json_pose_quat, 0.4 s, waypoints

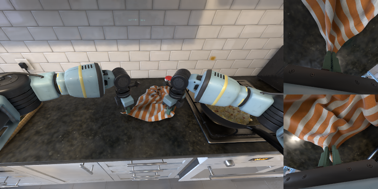R 501 -151 962, -2 5 -100, 61 -79 -5, 10. L 506 76 967, -1 -5 -100, -87 -48 3, 3. Base. Head 0 42. Camera 143 0 1410, 74 0 -67, 0 -100 0
{"right": {"position": [0.501, -0.151, 0.962], "rotation": [0.027, -0.946, -0.323, 0.001], "gripper": 0.010}, "left": {"position": [0.506, 0.076, 0.967], "rotation": [0.025, 0.861, -0.508, 0.011], "gripper": 0.003}, "base": [0.000, 0.000, 0.000], "head": [0.001, 0.732]}

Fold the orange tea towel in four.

{"right": {"position": [0.481, -0.133, 0.970], "rotation": [0.033, -0.940, -0.339, -0.010], "gripper": 0.005}, "left": {"position": [0.485, 0.096, 0.974], "rotation": [0.030, 0.869, -0.493, 0.019], "gripper": 0.000}}
